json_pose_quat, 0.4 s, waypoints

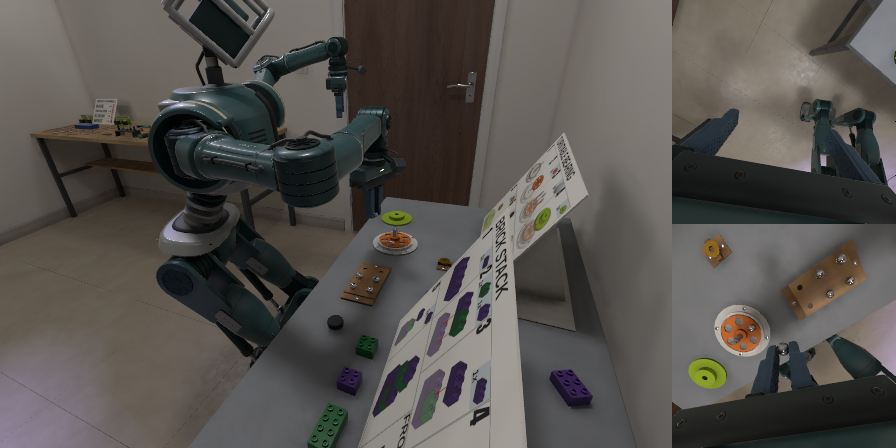R 402 -130 133, -1 -1 -100, -66 -75 1, 14. L 299 424 275, 0 0 -100, 0 -100 0, 110. Base. Camera 384 -884 490, -9 89 -46, 100 7 -6
{"right": {"position": [0.402, -0.130, 0.133], "rotation": [0.006, 0.936, -0.352, -0.003], "gripper": 0.014}, "left": {"position": [0.299, 0.424, 0.275], "rotation": [0.000, -1.000, 0.000, 0.001], "gripper": 0.110}, "base": [0.000, 0.000, 0.000]}

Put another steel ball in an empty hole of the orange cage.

{"right": {"position": [0.428, -0.069, 0.086], "rotation": [0.005, 0.964, -0.265, 0.000], "gripper": 0.000}, "left": {"rotation": [0.000, -1.000, 0.000, 0.000]}}
